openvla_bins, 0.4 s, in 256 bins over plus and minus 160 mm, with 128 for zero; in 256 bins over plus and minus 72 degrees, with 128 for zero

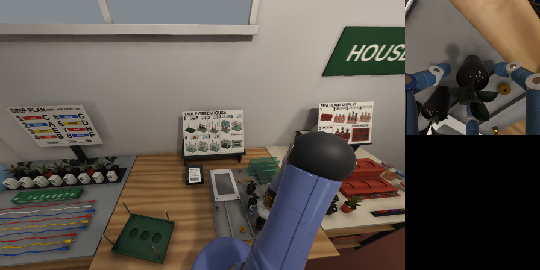R 290 421 663, 0 81 58, -94 19 -27, 68, tips 0 -42 146, 37 21 147, -36 21 147. Base. Camera 805, 0 -81 -58

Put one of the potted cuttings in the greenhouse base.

128 140 136 128 128 128 122 128 128 128 128 128 128 128 128 128 128 128 128
